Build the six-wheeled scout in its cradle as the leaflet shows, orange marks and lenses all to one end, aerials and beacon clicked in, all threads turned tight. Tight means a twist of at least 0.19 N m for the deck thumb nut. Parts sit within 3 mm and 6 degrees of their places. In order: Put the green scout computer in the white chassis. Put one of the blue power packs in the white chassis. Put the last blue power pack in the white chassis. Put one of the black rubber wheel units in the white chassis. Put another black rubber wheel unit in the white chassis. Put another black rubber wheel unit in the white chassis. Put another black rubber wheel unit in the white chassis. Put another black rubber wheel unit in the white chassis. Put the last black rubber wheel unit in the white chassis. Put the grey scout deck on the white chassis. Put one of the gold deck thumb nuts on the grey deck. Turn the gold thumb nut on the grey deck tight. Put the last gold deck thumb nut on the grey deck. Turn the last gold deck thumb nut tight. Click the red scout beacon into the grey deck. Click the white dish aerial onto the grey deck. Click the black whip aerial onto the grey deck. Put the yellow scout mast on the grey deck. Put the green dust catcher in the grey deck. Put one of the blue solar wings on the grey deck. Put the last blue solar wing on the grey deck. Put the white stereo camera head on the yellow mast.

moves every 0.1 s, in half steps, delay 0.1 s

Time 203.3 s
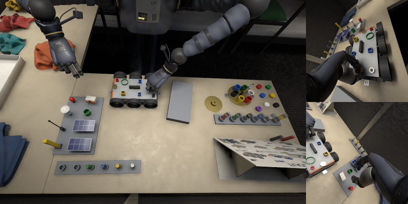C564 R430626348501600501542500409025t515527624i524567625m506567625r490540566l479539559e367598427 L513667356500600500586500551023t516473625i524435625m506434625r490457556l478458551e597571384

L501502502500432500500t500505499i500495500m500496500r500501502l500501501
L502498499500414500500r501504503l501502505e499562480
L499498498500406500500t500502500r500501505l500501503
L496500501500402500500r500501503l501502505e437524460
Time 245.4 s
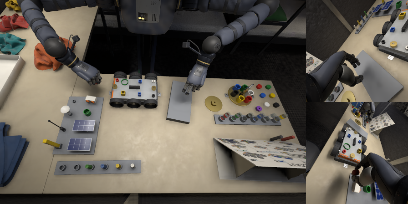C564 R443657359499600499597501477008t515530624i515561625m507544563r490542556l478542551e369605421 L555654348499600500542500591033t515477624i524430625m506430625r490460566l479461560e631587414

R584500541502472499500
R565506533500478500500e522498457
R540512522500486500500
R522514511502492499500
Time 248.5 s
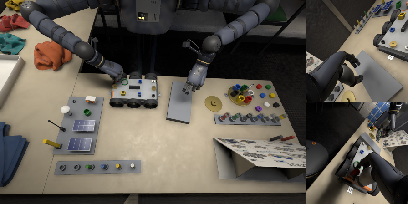C564 R462665368499600498600501499007t514531624i516560625m507545563r489543556l478542551e374609411 L555653349499600500542501591033t515477624i524430625m506430625r490460566l479461560e631587414

R498540501
R497540500
R497538500
R497528500
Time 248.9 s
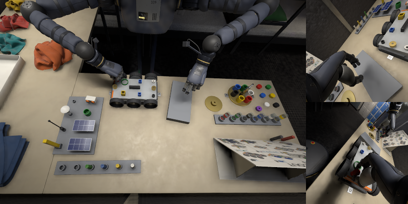C564 R463665368499600498600501499007t514530623i516559624m507545563r489543556l478542551e374609411 L555654349499600500542501591033t515477624i524430625m506430625r490460566l479461560e631587414

R497516500
R497506500
R497498500
R497494500
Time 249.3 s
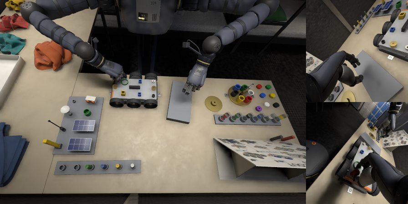C564 R462665368499600499600501499007t514530624i516560625m507545563r489543556l478542551e374609411 L555654348499600500542500591033t515477624i524430625m506430625r490460566l479461560e631587414

R497490500
hold
hold
hold
R500490500t502520494i503481493
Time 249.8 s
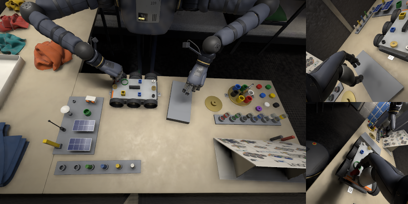C564 R462665368499600500600501499007t514531624i516560625m507545563r489543556l478542551e374609411 L555654348499600500542500591033t515477624i524430625m506430625r490460566l479461560e631587414

Rt500499500i500499500
R500490500t500498500i500501500
R500488500t500498499i499502499
R501482502t500497499i500503499
R501474502t500495500i499505500m500499503r500499502l500499501
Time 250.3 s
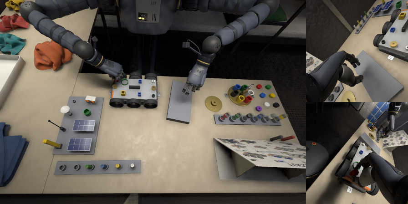C564 R462662368499600499600501499011t514528624i516563625m507545563r489543556l478542551e374608411 L555654348499600500542500591033t515477624i524430625m506430625r490460566l479461560e631587414

R498464501t501496501m500499507r500499504l501498505
R496458498500502500500t501499501m500498507l500499503
R476456483507512499500m500500506r500499506l501498504
R451462465514526499500m500500502l501498503e488480520
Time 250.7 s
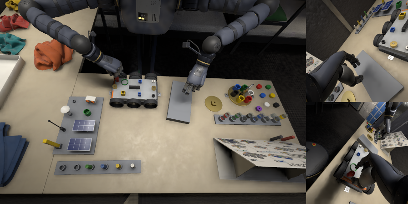C564 R461654368499600500600501498017t515524624i515568625m507543569r490542560l478540555e373605412 L555654348499600500542500591033t515477624i524430625m506430625r490460566l479461560e631587414

R426476446517540496500t500501500m500500502r500499504
R412492438522548495500m499500502l501500502
R405502435522550492500r500500502
R406506434521550491500m500500502
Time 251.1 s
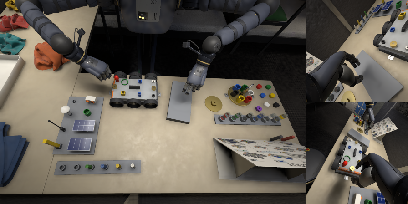C564 R445650356505599514594500467016t515525624i515568625m506543572r490540565l479538558e370604418 L555654348499600500542500591033t515477624i524430625m506430625r490460566l479461560e631586413

R406512434520550489500m500501502l500500501
R407514436518550488500
R407518436519550485500
R409522437517550483500
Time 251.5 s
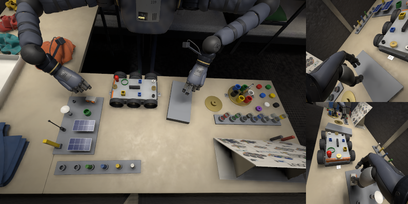C564 R425652342522595524575500434016t515525624i515568625m506544574r490541566l479539559e370606419 L555654348499600500542500591033t515477624i524430625m506430625r490460566l479461560e631586414

R411526440515550483500e502506493
R414530441512550483500e504506489
R420532441509550482500
R429538447508548481500
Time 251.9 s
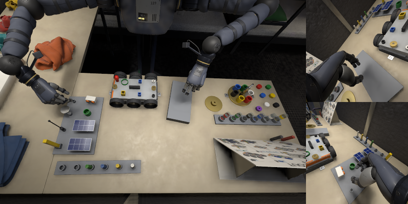C564 R406658329544587522545500411016t515525624i515568625m506544574r490541566l479539559e371608417 L555654348499600500542500591033t515477624i524430625m506430625r490460566l479461560e631587414

R445544457506540482500
R465544469503530488500
R488538482501518492500
R503528495500510497500
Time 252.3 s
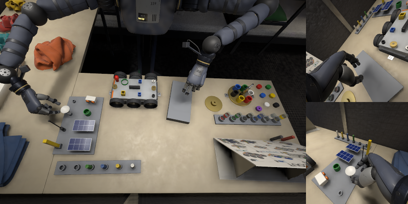C564 R396667320558580512520500402016t515525624i515568625m506544574r490541566l479539559e373613414 L555654348499600500542500591033t515477624i524430625m506430625r490460566l479461560e631587414

R507514499
hold
hold
hold
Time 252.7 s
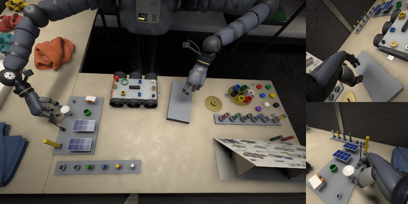C564 R397669320559580510517500401016t515525624i515568625m506544574r490541566l479539559e373614414 L555654348499600500542500591033t515477624i524430625m506430625r490460566l479461560e631587414

hold
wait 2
R510514502
R521528507
R525532506
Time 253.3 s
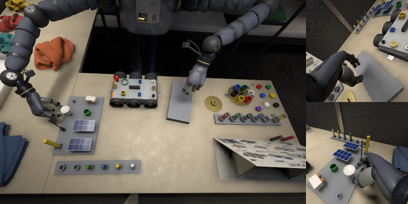C564 R399672320559580510517500401016t515525624i515568625m506544574r490541566l479539559e373615415 L555654348499600500542500591033t515477624i524430625m506430625r490460566l479461560e631587414

R521528504t500504500i500496500
R517522505t500505500i500495500
R510514502i500495500
Rt500504500i500495500
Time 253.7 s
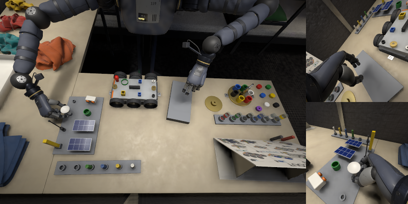C564 R403677321559580510517500401010t515529624i515564625m506544574r490541566l479539559e373616415 L555654348499600500542500591033t515477624i524430625m506430625r490460566l479461560e631587414

R503502500t500501500i500499500
Rt500505499i500494499m500500499r500500499
Rt500502500i500496500m500499500r500499500
Rt500504500i501495500
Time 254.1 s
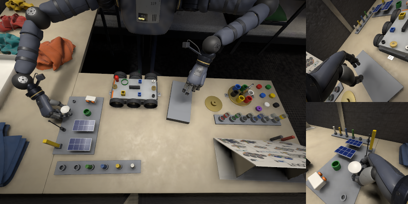C564 R403678321559580510517500401004t515532624i516560625m506544574r490540565l479539559e373616415 L555654348499600500542500591033t515477624i524430625m506430625r490460566l479461560e631587414

Rt500502499i500498499
Rt501508497i501493497m500500498r500501498l500501499
Rt501514495i502487495m500500497r500500497l501500497
R500498500i502487495m500500497l501501497
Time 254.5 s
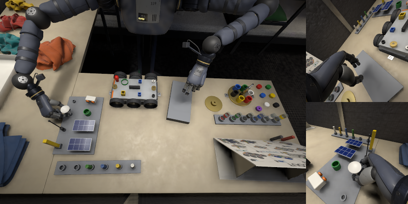C564 R403678321559580510517500401002t515534623i516559625m506543573r490540564l478539558e373616415 L555654348499600500542500591033t515477624i524430625m506430625r490460566l479461560e631587414

R500490500t501514496i502486495m500500497r500500497
R500482500m500500497r500500497l501501498
R500478500m500500497l500500498
R500476500m500500497r500500497l500500498
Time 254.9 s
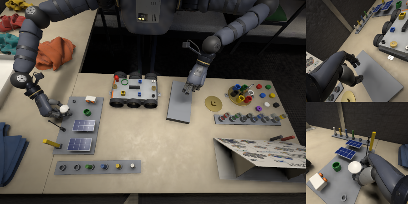C564 R403674321559580510517500401002t515534624i516558625m506543569r490540561l479540555e373615416 L555654348499600500542500591033t515477624i524430625m506430625r490460566l479461560e631587414

R500484500
Rm500500497r500501497l500501498
hold
Rm500500497r500501498l500501498
R503496503
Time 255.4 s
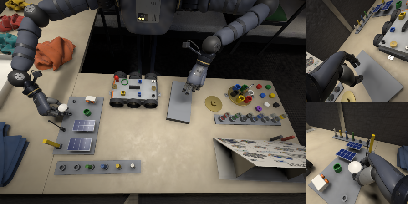C564 R403672321559580510517500401002t515534624i516558625m506544566r490541558l478541552e372615416 L555654348499600500542500591033t515477624i524430625m506430625r490460566l479461560e631587414

R516482507500496500500e497486503
R535464515500490500500t502513496m500501498r500501499l500501499
R567456526500482500500
R594458537500474500500
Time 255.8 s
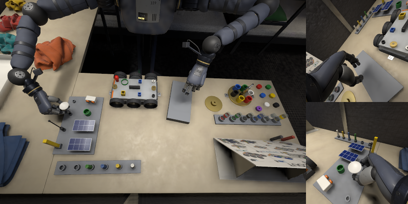C564 R409667324558580513522500402002t515534624i516558625m506544563r490542557l478541551e371611418 L555654348499600500542500591033t515477624i524430625m506430625r490460566l479461560e631587414

R606460543500470500500r499502499
R610466545502470499500e502486490
R613470545502468499500
R614474547500468500500
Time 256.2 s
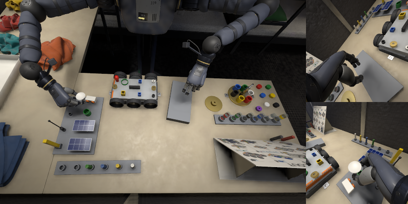C564 R432659333554580526543500410003t515534624i516558625m507545563r489543556l478542551e372609416 L555654348499600500542500591033t515477624i524430625m506430625r490460566l479461560e631587414

R614476547499468498500
R614478547499468498500e518496465
R614482547502468499500e526496453
R616484545502470499500e531498449
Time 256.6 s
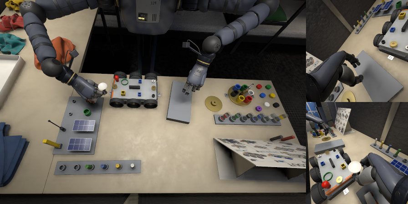C564 R457654344546580538564500423003t515534624i516558625m507545563r489543556l478542551e376608408 L555654348499600500542500591033t515477624i524430625m506430625r490460566l479461560e631587414

R617486547500470500500e539500443
R616488548500468500500e548496436
R616494548500468500500
R617496547500470500500
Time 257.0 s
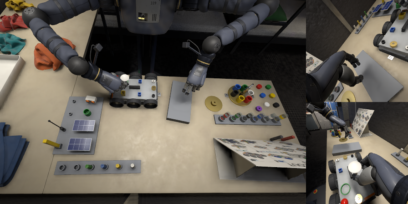C564 R479652353537580547578500438003t515534624i516558625m507545563r489543556l478542551e383608398 L555654348499600500542500591033t515477624i524430625m506430625r490460566l479461560e631587414

R613502545500470500500
R603512543500472500500e578512440
R584520535499478498500e565512456
R563526527499484498500e552514469
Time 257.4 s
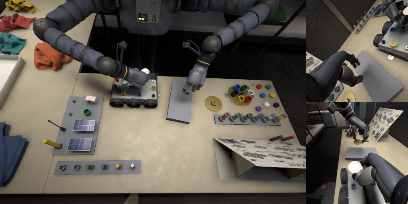C564 R506653364524580555591500459003t515534624i516558625m507545563r489543556l478542551e402610381 L555654348499600500542500591033t515477624i524430625m506430625r490460566l479461560e631586414

R535526515502490499500e530514483
R515520506e515512493
R504512502
hold
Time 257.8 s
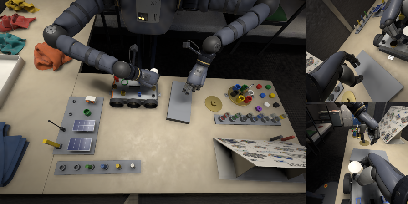C564 R512658367521580557594500465003t515534624i516558625m507545563r489543556l478542551e407613379 L555654348499600500542500591033t515477624i524430625m506430625r490460566l479461560e631587414

hold
hold
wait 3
R499506498498500501500
R499512498
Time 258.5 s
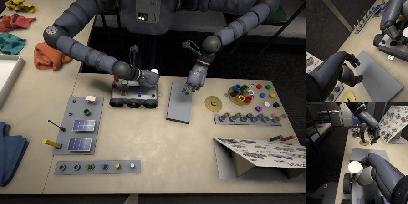C564 R512659367521580556594500465003t515534624i516558625m507545563r489543556l478542551e407613379 L555654348499600500542500591033t515477624i524430625m506430625r490460566l479461560e631587414

R499516498498500501500
R500516500
R500512500
R498510501
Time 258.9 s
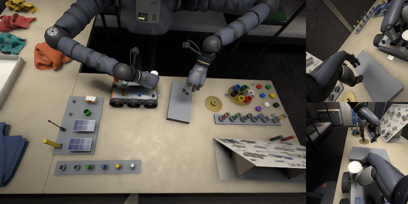C564 R512662367521580556594500465003t515534624i516558625m507545563r489543556l478542551e407614379 L555654348499600500542500591033t515477624i524430625m506430625r490460566l479461560e631587414

R498510501
R498512501
hold
R500502500
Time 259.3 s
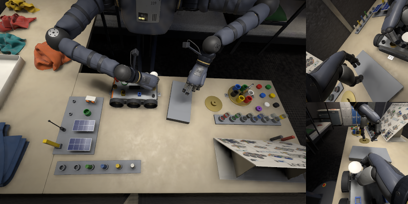C564 R512664367520581556594500465003t516534624i516558625m507545563r489543556l478542551e407615379 L555654348499600500542500591033t515477624i524430625m506430625r490460566l479461560e631587414

hold
hold
hold
Rt502523491i504478490m500500501r500499501l501500501
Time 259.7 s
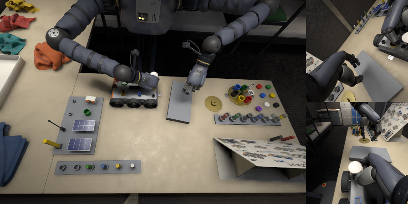C564 R512664367520581556594500465003t516534624i516558625m507545563r489543556l478542551e407615379 L555654348499600500542500591033t515477624i524430625m506430625r490460566l479461560e631587414

R500502500t504534483i507467482
R500508500t505535482i507467481
R500512500i505466480r500501499
R497518500m500500499l500500499
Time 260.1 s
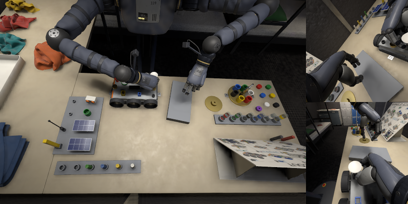C564 R512665367521580556594500465001t515535623i516558625m507545563r490542557l478542551e407616379 L555654348499600500542500591033t515477624i524430625m506430625r490460566l479461560e631587414

R497526500
R498534501
R498540501
R498538501
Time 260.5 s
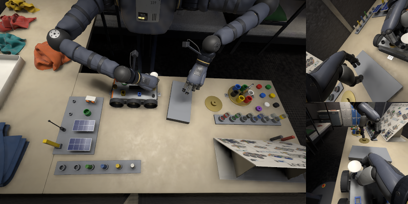C564 R512666367522580555594499465001t518535623i517557624m507545563r490543556l478542551e407617379 L555653349499600500542501591033t515477624i524430625m506430625r490460566l479461560e631587414

R498536501
R498526501
R497514503
R498504501
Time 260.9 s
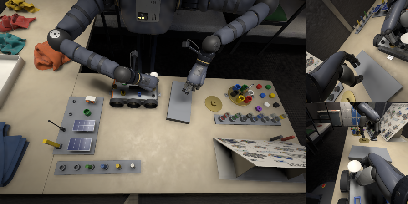C564 R512665367521580556594499465001t518535623i517557624m507545563r490543556l478542551e407617379 L555654349499600500542501591033t515477624i524430625m506430625r490460566l479461560e631587414

R498496501
R498492501e499486498
R498490501
hold
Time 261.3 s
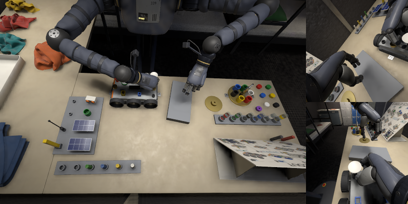C564 R512665367520581556594501465001t515535623i517558625m507545563r490543556l478542551e407615379 L555654348499600500542500591033t515477624i524430625m506430625r490460566l479461560e631587414

R499490498
hold
R499492498
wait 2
R499492498t503519493i503481492
Rt500501500i500499500
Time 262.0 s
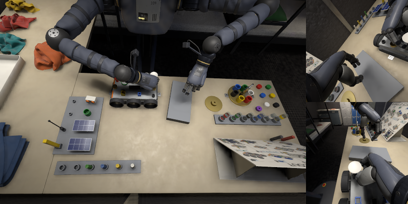C564 R512664367520581556594500465001t515535623i517558625m507545563r490543556l478542551e407615379 L555654348499600500542500591033t515477624i524430625m506430625r490460566l479461560e631587414

R499492498t500499500i500501500
R497492497t500498500i499502500
R495490494t501497499i500503499
R494486489t500494500i499506500m500500502r500499502l500499501
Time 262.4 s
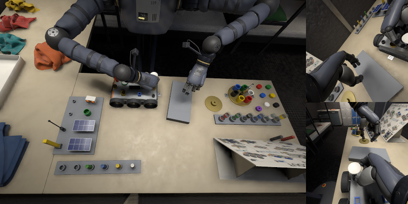C564 R512662366521581556594500465006t515532623i516561625m507545563r490543556l478542551e407614379 L555654348499600500542500591033t515477624i524430625m506430625r490460566l479461560e631586414

R493480485i499506500m500499507r501496504l501497503
R491474479t500496501m500500507r500499505l500499504
R478466463500506500500m500499507r500499503l501499503
R462460446498512501500t500498500i500501500m500500505r500501505l501499506
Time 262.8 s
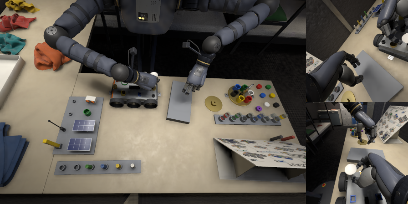C564 R509656361522581555593500463014t515526624i515567625m507544570r490541560l478540554e406612379 L555654348499600500542500591033t515477624i524430625m506430625r490460566l479461560e631587414

R441454429498518501500t500499500m500499503e470472514
R425454419498524501500m500500502e462468520
R415456417496528501500m500500502r500500502e459474525
R412458422496528501500e462478526
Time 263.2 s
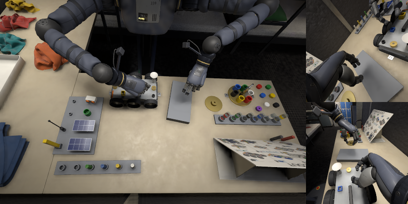C564 R494647344530582549585500448015t515525624i515568625m507543573r490541565l479539559e398606383 L555654348499600500542500591033t515477624i524430625m506430625r490460566l479461560e631587414

R407462426497530503500r500499501e463480527
R404466428497532503500r500499501e464478526
R399466432497532503500
R396468437497532503500
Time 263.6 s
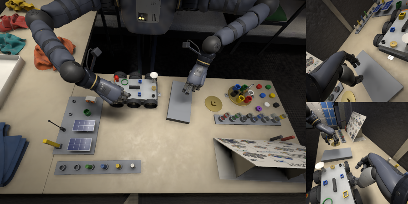C564 R473639328539583539571500429015t515525624i515568625m507543574r490540566l479539559e390602390 L555654348499600500542500591033t515477624i524430625m506430625r490460566l479461560e631587414

R394472441498532504500
R392476445498534504500
R389478448497534503500e474486528
R386482453498534504500e477480529
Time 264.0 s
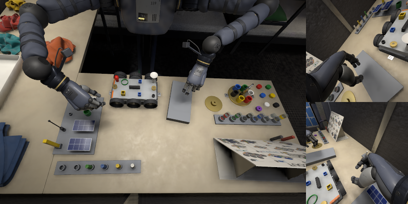C564 R450633315546585527551500414015t515525624i515568625m507543574r490540566l479539559e385600396 L555654348499600500542500591033t515477624i524430625m506430625r490460566l479461560e631586414

R382488459498536504500
R382492464498536504500
R380498468498536504500
R381508473499536506500
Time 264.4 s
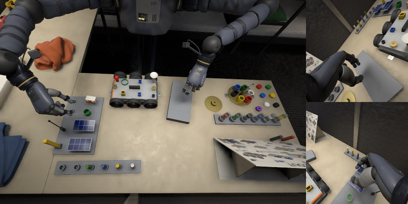C564 R423631306549586513525500403015t515525624i515568625m507543574r490540566l479539559e380598401 L555654348499600500542500591033t515477624i524430625m506430625r490460566l479461560e631587414

R381522480499538506500e482498525
R385536485499538506500e481504528
R397560490498536504500e483512527
R418584494498532504500e485522523
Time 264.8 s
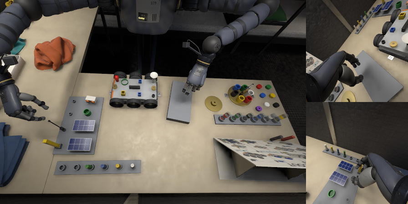C564 R399640302548588499498500400015t515525624i515568625m507543574r490540566l479539559e376600407 L555654348499600500542500591033t515477624i524430625m506430625r490460566l479461560e631587414

R452600498501526504500
R486604498501518504500
R510592497500510503500
R520572497
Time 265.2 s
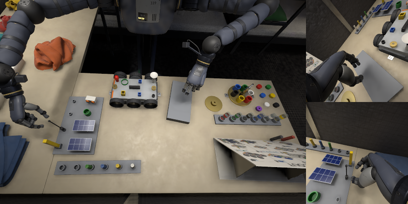C564 R393661301545589492483500401015t515525624i515568625m507543574r490540566l479539559e376606408 L555654348499600500542500591033t515477624i524430625m506430625r490460566l479461560e631587414

R519548498500502500500
R513528497
R507512499
hold
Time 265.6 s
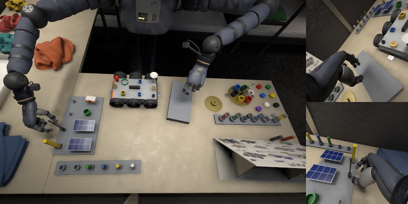C564 R396668301545589492482500402015t515525624i515568625m507543574r490540566l479539559e377609407 L555654348499600500542500591033t515477624i524430625m506430625r490460566l479461560e631587414

hold
hold
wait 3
R509514498
R517530496
